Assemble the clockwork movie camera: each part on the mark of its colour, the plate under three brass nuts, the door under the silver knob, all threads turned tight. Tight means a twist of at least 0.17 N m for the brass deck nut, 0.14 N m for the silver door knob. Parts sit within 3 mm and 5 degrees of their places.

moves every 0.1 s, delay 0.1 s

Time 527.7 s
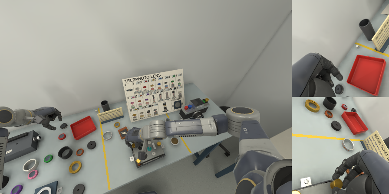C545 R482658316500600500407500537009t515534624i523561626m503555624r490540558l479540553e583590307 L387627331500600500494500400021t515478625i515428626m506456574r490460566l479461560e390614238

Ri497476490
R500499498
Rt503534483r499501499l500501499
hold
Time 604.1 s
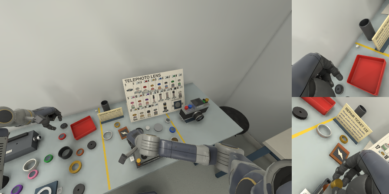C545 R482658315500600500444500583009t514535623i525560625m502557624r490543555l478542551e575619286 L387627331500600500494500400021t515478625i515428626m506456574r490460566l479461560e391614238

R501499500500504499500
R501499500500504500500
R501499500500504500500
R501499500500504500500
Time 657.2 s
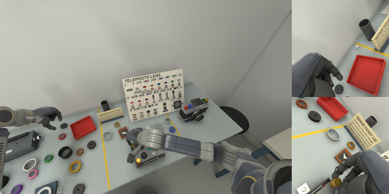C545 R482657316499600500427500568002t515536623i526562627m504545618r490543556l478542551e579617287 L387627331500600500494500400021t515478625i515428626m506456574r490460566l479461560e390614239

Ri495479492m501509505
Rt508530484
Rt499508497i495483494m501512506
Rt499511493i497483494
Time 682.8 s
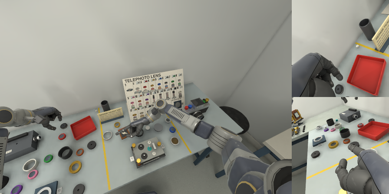C545 R482648317480558421403500525000t533580595i526641601m505540564r490537559l478538555e572610299 L387627331500600500494500400021t515478625i515428626m506456574r490460566l479461560e390614238

Ri501505494 Lt504492499
Lt504491498i501496500m499500498r500500498
Ri500501498 Lt503491498i501496500m500500498r500500498
Lt503491498i501496501m500500498l500501499
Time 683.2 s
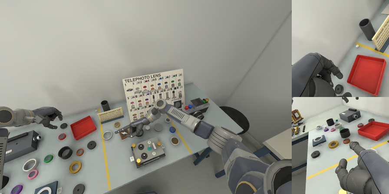C545 R482648317480558421403500525000t533580595i527645595m505540564r490537559l478538555e572610299 L387627331500600500494500400015t519470623i517423626m505456572r490460564l478461558e390614238

Ri500499501 Lt503491497i501496500m500500498r500500498
Ri500499502 Lt503491497i502496500m500500498
Lt502491497i501496500r500501499l501500499
Lt502492496i501496500m500501498r500501499l501500499
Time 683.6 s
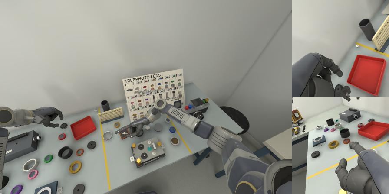C545 R482648317480558421403500525000t533580595i527644596m505540564r490537559l478538555e572610299 L387627331500600500494500400007t522459620i518418627m505456569r490461562l478461557e390614238

Ri500500499 Lt502492496i502496500r500501499
Lt502492496i502496500r500500498l500501499
Ri500502497 Lt502492496i502496500m500501499r500500498
Ri500504495 Lt502492495i502496500m500501499r500501499
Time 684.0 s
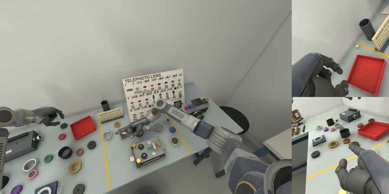C545 R482648317480558421403500525000t533580595i527642599m505540564r490537559l478538555e572610299 L387627331500600500494500400000t525449615i520413627m505457568r490461560l478462555e390614238

R506497500 L506500497500501498500t501492495i502496500m500501499r500501499l501500499
R516494502i500503497 L514502494499502493500t501493495i501496500m500501499r500501499
R529490505i500499500 L524504491497503488500t501493495i501496500m500501499
R541486506i500498502e523494494 L535507488495504483500t501494495i500496499m500501498r500500499
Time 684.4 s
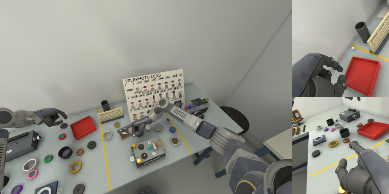C545 R489646318480558421403500525000t533580595i527645595m505540564r490537559l478538555e577609297 L393629329510599498491499400000t526440609i522408627m505459566r490462559l479462554e392616238

R548483507i500498502e526491493 L541508486494506480500t502494495i501496499
R549483507e524490492 L543509485493506480500t503494494i500496499
R549483508e521490493 L542510486492506480500t504495496i501496499m500500499
R548483508e520489494 L542511486491506480500t503495496i500496499
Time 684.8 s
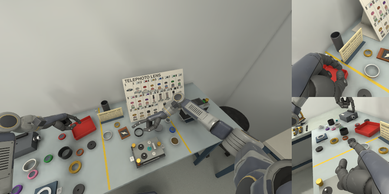C545 R509639322480559422403500525000t533580595i527644596m505540564r490537559l478538555e587606293 L412633322539591485481492402000t529433603i523403626m505459565r490462559l479462554e398620237

R546484507500499500500e517489495 L542511486491506480500t502495496i500496499
R542485506e514489496 L542511486490506481500t501495496i500496499
R535487505e511490498 L542511486490506481500t500495496i500496499
R527490504e508492500 L542512486489505481500t500495496i500496499
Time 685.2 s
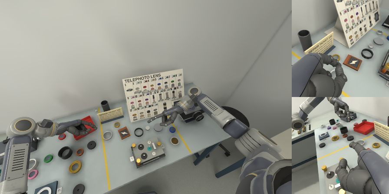C545 R528632325480559422403500525000t533580595i527644596m505540564r490537559l478538555e594601290 L431637315561572468468485406000t531427598i523398624m505459564r490462559l479462554e405626238

R517494502e504494501 L542513486488505482500t500495496i500496499
L542513486488506483500t500495496i500496499
R501499499 L542513486488506483500t500496496i500496499
L543514486487506483500t500497497i500496499
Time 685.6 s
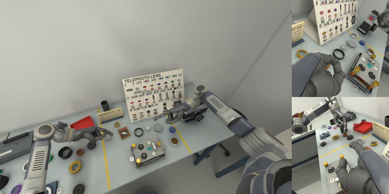C545 R532631325480559421403500524000t533580595i527644596m505540564r490537559l478538555e596600290 L448641310573550453457479412000t531422594i523394623m505459564r490462559l479462554e412629237

L541515486487505484500i501496499
L537514487488505486500t500499499i501497499e514506499
L531513489490504489500t500499499e509503500
L523513492492503493500i500498499
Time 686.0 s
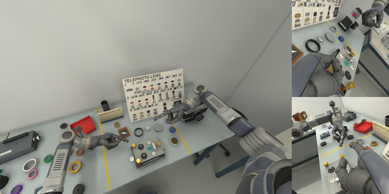C545 R532631325480559421403500524000t533580595i527644596m505540564r490537559l478538555e596600290 L467647303577519439444474421000t531419592i524389622m505459564r490462559l479462554e422633237

L514510495495502496500
L505504497
Li500498499
hold
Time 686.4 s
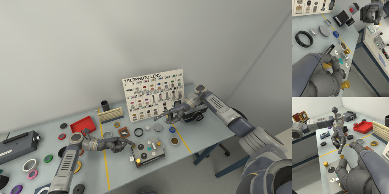C545 R532631325480559421403500524000t533580595i527644596m505540564r490537559l478538555e596600290 L471650302576514437442472424000t531419591i524386621m505459564r490462559l479462554e423633237

hold
Li500498499
hold
R499500499 L499500499
Li500498499
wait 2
Li499497498
Li500498499
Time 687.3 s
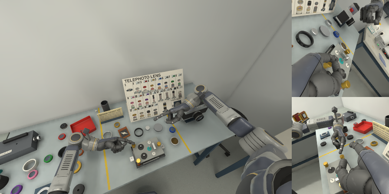C545 R532631325480559421403500524000t533580595i527644596m505540564r490537559l478538555e596600290 L470650302576514437442472424000t531419591i524383619m505459564r490462559l479462554e423633237

hold
Li501499499
Li501499499
hold
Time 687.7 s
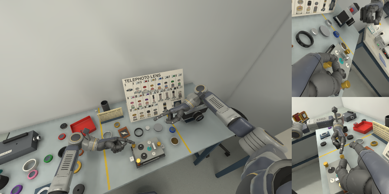C545 R532631325480559421403500524000t533580595i527644596m505540564r490537559l478538555e595600290 L470650302576514437442472424000t531419591i524380617m505459564r490462559l479462554e423633237

Li500497498
Li500497498
Li500497498
Li500496498
Li500496498
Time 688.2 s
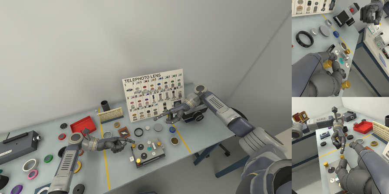C545 R532631325480559421403500524000t533580595i527644596m505540564r490537559l478538555e595600290 L470650302576514437442472424000t531419591i525377615m505459564r490462559l479462554e423633237

hold
L499500499t500498496i501494495
L500503502
L502506505i501494495
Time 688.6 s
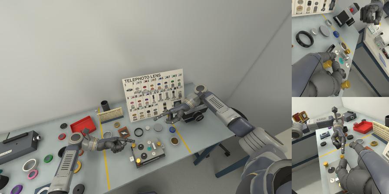C545 R532631325480559421403500524000t533580595i527644596m505540564r490537559l478538555e595600290 L470650302576514437442472424000t531418589i525372612m505459564r490462559l479462554e423633238

L502509504i501494495
L500512501
L499511499i500494495
L500509498i500495495
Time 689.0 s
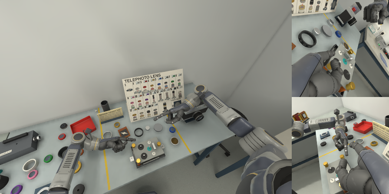C545 R532631325480559421403500524000t533580595i527644596m505540564r490537559l478538555e596600290 L471655304576514437442472424000t531417587i526367608m505459564r490462559l479462554e422633240

L500505499i500495495
Li501495494
Li501494493
hold
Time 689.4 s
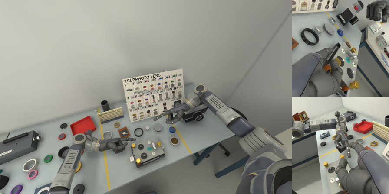C545 R532631325480559421403500524000t533580595i527644596m505540564r490537559l478538555e595600290 L471657304576514437442472424000t531417587i526361602m505459564r490462559l479462554e422633240

L500500497
L500499492
L499498487
L499498487500500499500
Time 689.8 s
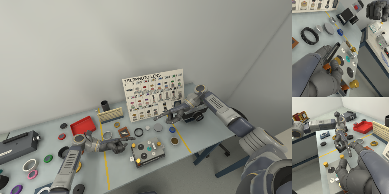C545 R532631325480559421403500524000t533580595i527644596m505540564r490537559l478538555e596600290 L471656302576514437442472424000t531417587i527357597m505459564r490462559l479462554e424634237

L500499488
L500499489
L500499490
L500499493
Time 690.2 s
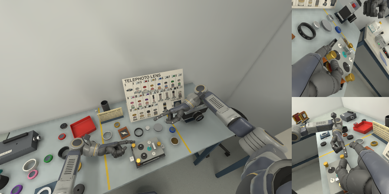C545 R532631325480559421403500524000t533580595i527644596m505540564r490537559l478538555e595600290 L471656297577513437442472423000t531417587i527356596m505459564r490462559l479462554e430635234

Li500502502
R499499498 Li499504505
Li499506507
Li499508509
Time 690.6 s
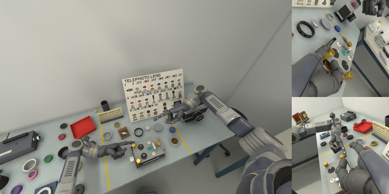C545 R532631325480559421403500524000t533580595i527644596m505540564r490537559l478538555e595600290 L471656296577513437442472423000t531417587i527355594m505459564r490462559l479462554e431635233

L501499494
L501499490i499508508
L502500488i499509509
L502499487i498511512
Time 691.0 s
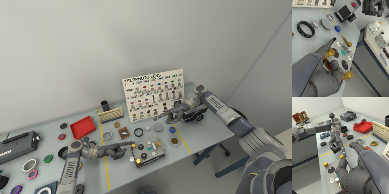C545 R532631325480558421403500524000t533580595i527644596m505540564r490537559l478538555e596600289 L471656295577513438443472423000t531417587i527354593m505459564r490462559l479462554e433635232

L501499489i498511513
L501499491i498511513
Li498511513
Li498511513
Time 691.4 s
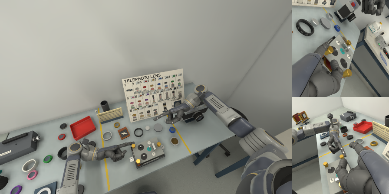C545 R532631325480558421403500524000t533580595i527644596m505540564r490537559l478538555e596600289 L471656293578513438443473422000t531417587i527350588m505459564r490462559l479462554e438636231

L501500492i499511513
L502500488
L503500485i499510513
L503499487i498510514
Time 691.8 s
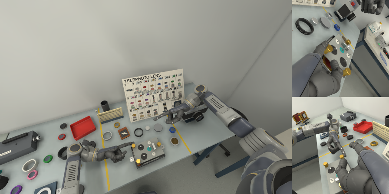C545 R532631325480558421403500524000t533580595i527644596m505540564r490537559l478538555e596600289 L472656291578514439444473422000t531417587i528347582m505459564r490462559l479462554e443636230

Li498510514
L502499491i498509514
hold
L502499492i499509514
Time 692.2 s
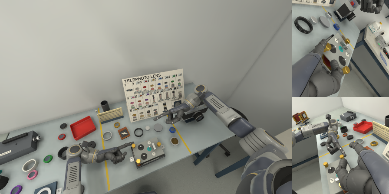C545 R532631325480559421403500524000t533580595i527644596m505540564r490537559l478538555e596600289 L472656291578514439444473422000t531417587i528345579m505459564r490462559l479462554e445636230

L506500489500503500500
L509500486
L508499487i500509515
Li500508515
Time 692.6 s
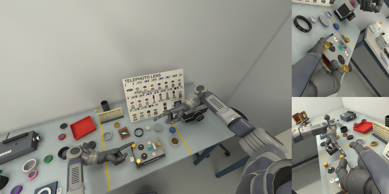C545 R532631325480558421403500524000t533580595i527644596m505540564r490537559l478538555e596600289 L473656289579514440445473421001t531417587i528343573m505459564r490462559l479462554e452636231

Li501508515
hold
Li501508515
L507498489i502508515e498500497
L509498486e501500494
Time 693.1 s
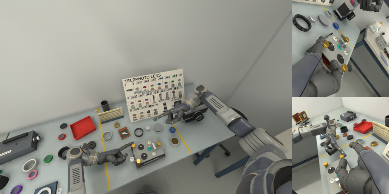C545 R532631325480559421403500524000t533580595i527644596m505540564r490537559l478538555e596600289 L473656289579514440445472421002t531417587i529342570m505459564r490462559l479462554e453635230

L508499487i502507516e499500495
Li503507516e496500498
Li503507516
Li503506516
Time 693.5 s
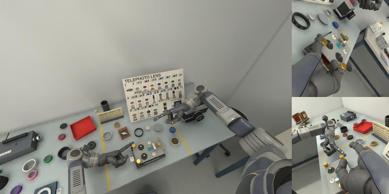C545 R532631325480559421403500524000t533580595i527644596m505540564r490537559l478538555e596600289 L475656287579514440445472421003t531417587i529340563m505459564r490462559l479462554e454635229

hold
L506498495i503506516
L507498498i503506516
L509498498i504506516
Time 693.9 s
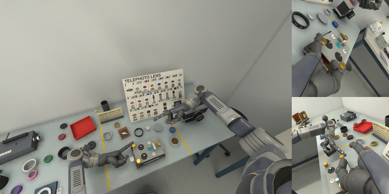C545 R532631325480559421403500524000t533580595i527644596m505540564r490537559l478538555e596600289 L475656287579514440445472421003t531417587i529339561m505459564r490462559l479462554e454635229

L510499498i504506516
Li500506516
Li492507515
Li487508514
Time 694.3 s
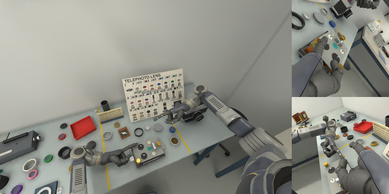C545 R532631325480559421403500524000t533580595i527644596m505540564r490537559l478538555e595600290 L477656288577514438442473423000t531417587i533346579m505459564r490462559l479462554e451636230

Li487509513
L499500500i487509511
L498500503i497506508
L497500506i505503505
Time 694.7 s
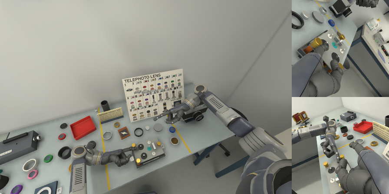C545 R532631325480559421403500524000t533580595i527644596m505540564r490537559l478538555e595600290 L477656288576513437442473424000t531417587i518357596m505459564r490462559l479462554e450636230

L499500505i508499501
L501500502i506498499
Li507497496
Li508496494
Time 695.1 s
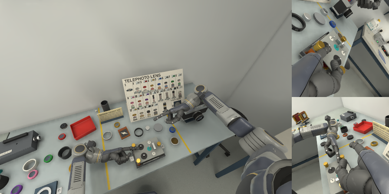C545 R532631325480559421403500524000t533580595i527644596m505540564r490537559l478538555e595600290 L477656290576513437442473424000t531417587i526357598m505459564r490462559l479462554e447636231

Li505496494
L500499499i499495494
L500498499i496497496
L500492499i495498497
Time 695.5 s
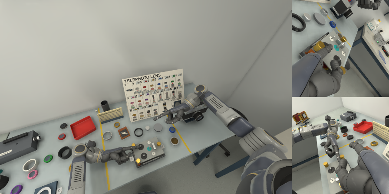C545 R532631325480559421403500524000t533580595i527644596m505540564r490537559l478538555e595600290 L477656290576514437442473424000t531417587i531355595m505459564r490462559l479462554e447636231

L499484500i493498497
L499474499i495502502
L500468498i500503504
L500471498
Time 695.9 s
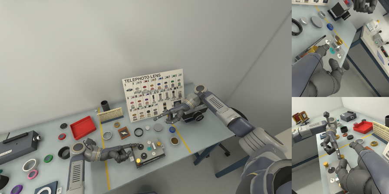C545 R532631325480559421403500524000t533580595i527644596m505540564r490537559l478538555e595600290 L477647291576514437442473423000t531417587i523354594m505459564r490462559l479462554e448636230

L499479499i503501502
L499489499
hold
hold
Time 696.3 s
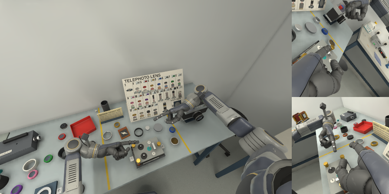C545 R532631325480559421403500524000t533580595i527644596m505540564r490537559l478538555e595600290 L477640291576514437442472423000t531417587i527356596m505459564r490462559l479462554e447636231

Li500500499
Lt499516517i495516514m501497510r500498505l500499505
Lt490566539i490545529
Lt488586534i490533523r500499504
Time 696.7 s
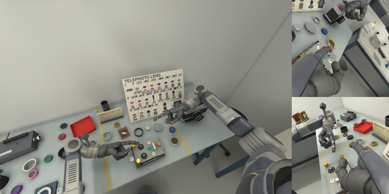C545 R532631325480559421403500524000t533580595i527644596m505540564r490537559l478538555e595600290 L477640291576514437442473424005t530435607i521373612m506458572r490461563l479461558e447636231

Lt487572518i494521512r500500502
Lt491541499i498505502r500500502
Lt495517496
Lr500499501
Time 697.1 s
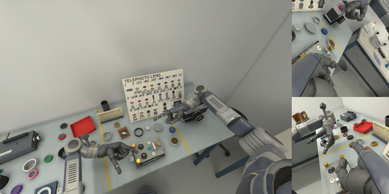C545 R532631325480559421403500524000t533580595i527644596m505540564r490537559l478538555e595600290 L477640291576513437442473424066t517507625i515395624m506456574r490461565l479461559e447636231

Lt499504499r500499501
hold
hold
L500502505502495500500t500492501i500503501
L500505512505490499500t500484501i500512501
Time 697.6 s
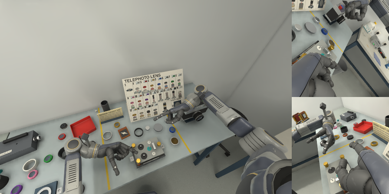C545 R532631325480559421403500524000t533580595i527644596m505540564r490537559l478538555e595600290 L477640291577514438442473423071t515512623i515396624m506456574r490460566l479461559e448636230

L500508519508485499500t500485501
L501511525510480500500t500487500i500512500
L502513527511478501500t500487500i500511500
L502514527511478502500t500486500i500512500
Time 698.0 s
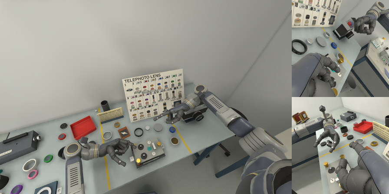C545 R532631325480559421403500524000t533580595i527644596m505540564r490537559l478538555e595600290 L478644302590519461464484408046t515494624i515410625m506456574r490460566l479461559e458634228

L502514524510480502500t500487500i500511500e531492498
L502515521509483503500t500490500i500512500
L502515516507486503500t500499500i500504500
L501513510504490502500t501487497i501515497m500500498r500500498l500500499
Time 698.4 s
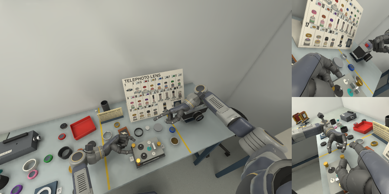C545 R532631325480559421403500524000t533580595i527644596m505540564r490537559l478538555e595600290 L480651314596526491491497400023t515479624i515425626m506456574r490460566l479461559e469631227

L500508504t500498500i500504500m500500501r499500500l500500501
L499502501501499500500t501489498i501513498m500500499r500500499l500500499
Lt499504501i499497501m500500501r500500501l500500501
hold
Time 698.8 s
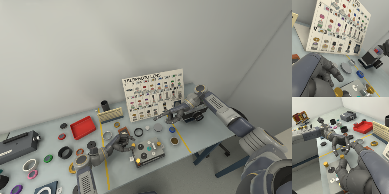C545 R532631325480559421403500524000t533580595i527644596m505540564r490537559l478538555e595600290 L480654316596527498498500400011t516472623i516436624m506456574r490460565l478461559e470631227

L500500498t499505501
L500504498
L500509498
L499509499
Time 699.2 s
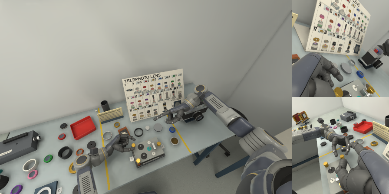C545 R532631325480559421403500524000t533580595i527644596m505540564r490537559l478538555e595600290 L480656316596527498498500400018t515476624i515430625m506456574r490460566l478461560e470631227

L499507499
L499504499
hold
hold
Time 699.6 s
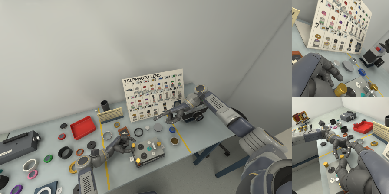C545 R532631325480559421403500524000t533580595i527644596m505540564r490537559l478538555e595600290 L480658316596527498498500400018t515476624i515430625m506456574r490460566l478461560e469631227

L500500499t500496500i500503500
Lt500495500i500504500
Lt500495500i500504500
Lt500496500i500504500
Lt500496500i500504500
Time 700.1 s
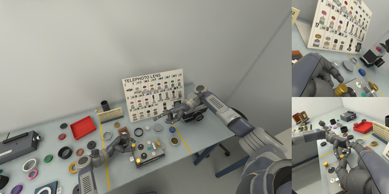C545 R532631325480559421403500524000t533580595i527644596m505540564r490537559l478538555e595600290 L480659316596527498498500400011t515472624i515434625m506456574r490460566l478461560e469631227

Lt500501500i500504500
Li500505500
Li500505500
Lt500499500i500501500
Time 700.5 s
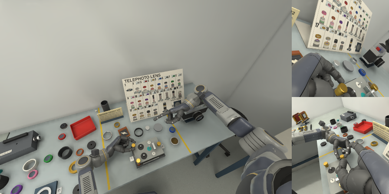C545 R532631325480559421403500524000t533580595i527644596m505540564r490537559l478538555e595600290 L480659316596527498498500400010t515472624i515438626m506456574r490460566l478461560e469631227

Lt501485496i502513495m500500499r500500499l501500499
Lt503471490i505526488m500500497r500500497l501500497
Lt504462482i507535480
Lt504464483m500500497r500500497l501500497
Li507535480m500500497r500500497l501500497
